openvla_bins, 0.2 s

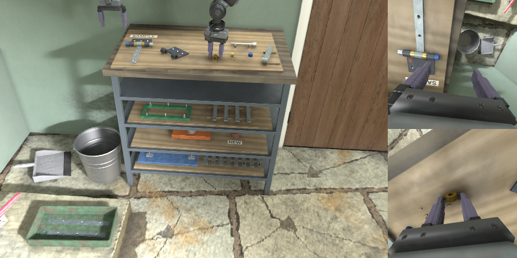R 100 -338 1614, 0 79 61, -95 -20 25, 38. L -376 -491 1658, 0 79 61, -100 -5 6, 94. Base. Camera 1590, 0 -79 -61

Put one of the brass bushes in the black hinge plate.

128 128 128 128 128 128 1 128 128 128 128 128 128 255 128 128 128
